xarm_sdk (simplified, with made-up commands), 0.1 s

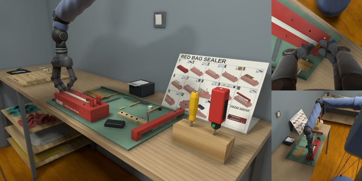R 538 153 98, -1 0 -100, -63 77 0, 15, tips 0 -19 176, 15 18 178, -15 17 178. Camera 261 -917 406, 54 79 -30, 82 -57 0
arm.set_servo_cartesian([537.6, 152.8, 97.9, 179.9, -0.5, -140.8])
arm.set_gripper_position(81)
arm.move_thumb(0.0, -19.4, 176.4)
arm.move_index(15.2, 17.7, 177.9)
arm.move_middle(-15.2, 17.5, 177.9)

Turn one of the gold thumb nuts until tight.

arm.set_servo_cartesian([537.8, 153.5, 98.6, 179.6, -0.4, -116.0])
arm.set_gripper_position(80)
arm.move_thumb(0.0, -19.7, 176.4)
arm.move_index(15.2, 18.5, 178.1)
arm.move_middle(-15.2, 18.2, 177.9)
